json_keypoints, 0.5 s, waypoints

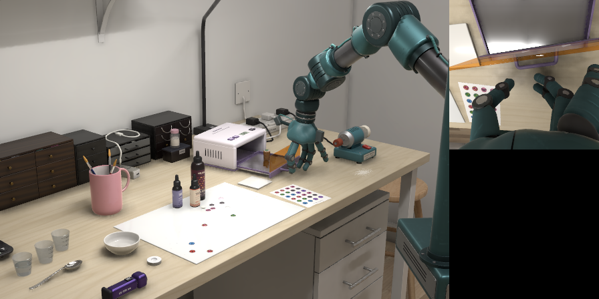R 607 370 36, 5 10 -99, 73 -69 -4, 35, tips 0 -28 145, 35 102 129, 12 26 147, -12 25 147, -35 102 129. Camera -1246 676 702, 95 -4 -31, -5 -100 -1
{"arm": {"points": [601.1, 357.8, 154.8, 586.6, 389.1, 36.7, 626.6, 351.3, 34.6], "thumb": [0.0, -27.9, 144.6], "index": [34.5, 102.4, 129.3], "middle": [11.5, 25.6, 146.7], "ring": [-11.5, 25.1, 146.8], "little": [-34.5, 102.4, 129.3]}}

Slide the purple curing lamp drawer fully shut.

{"arm": {"points": [606.2, 365.1, 147.5, 591.7, 396.4, 29.3, 631.8, 358.5, 27.2], "thumb": [0.0, -28.1, 144.5], "middle": [11.5, 25.8, 146.7], "ring": [-11.5, 25.2, 146.7]}}
